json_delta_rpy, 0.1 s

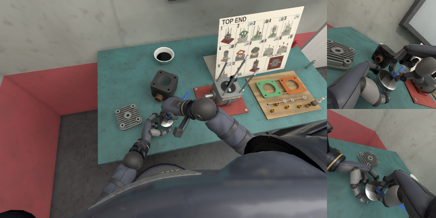R 367 -117 77, 4 3 -100, 82 57 5, 6, tips 14 37 124, 23 57 125, 6 59 125, -10 43 56, -22 42 51. L 363 -100 31, 17 -93 -33, -98 -18 0, 56, tips 14 -10 124, 24 -80 126, 6 -81 125, -10 -43 56, -22 -42 51. Base. Head -16 63. Camera 112 -20 687, 43 -12 -89, -27 -96 0

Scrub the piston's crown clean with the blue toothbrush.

{"right": {"position": {"x": 8.5, "y": -12.1, "z": 0.1}, "grip": 0.00}, "left": {"grip": 0.43}}
